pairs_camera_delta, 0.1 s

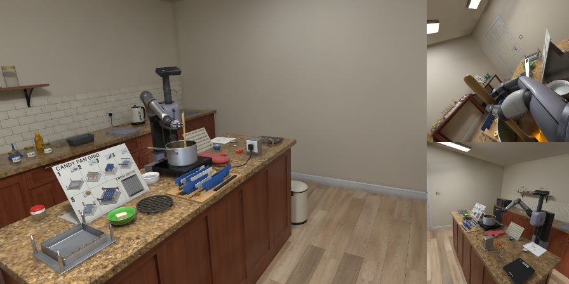R -199 -114 1904, 91 9 -41, -42 30 -86, 10, tips 12 25 105, 20 47 105, 5 48 105, -9 37 46. Base. Camera 657, -8 -96 -26

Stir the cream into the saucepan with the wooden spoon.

position x=-28 y=-1 z=+11 rotation rx=+0.0 ry=-0.4 rz=-0.2 grip=-10 thumb thumb_x=+3 thumb_y=+27 thumb_z=-11 index index_x=-3 index_y=-14 index_z=-6 middle middle_x=-1 middle_y=-14 middle_z=-8 ring ring_x=+0 ring_y=+0 ring_z=+0 | base forward=+0 left=+0 turn_left=+0.0
